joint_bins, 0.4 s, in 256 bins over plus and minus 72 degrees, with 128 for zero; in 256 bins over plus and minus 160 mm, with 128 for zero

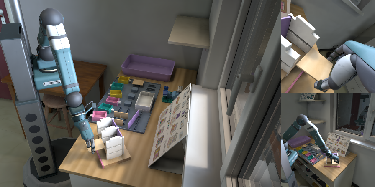R joints 81 38 117 -12 6, 161 -530 110, 7 1 -100, 6 -100 0, 42, tips 15 7 124, 15 84 125, 6 45 63. Torso joints 656. Base. Camera 49 -1319 948, 34 75 -56, 92 -38 5

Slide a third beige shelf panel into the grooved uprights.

127 128 127 129 129 71 128 128 128 128 128 128 128 128 128 128 128 128 128
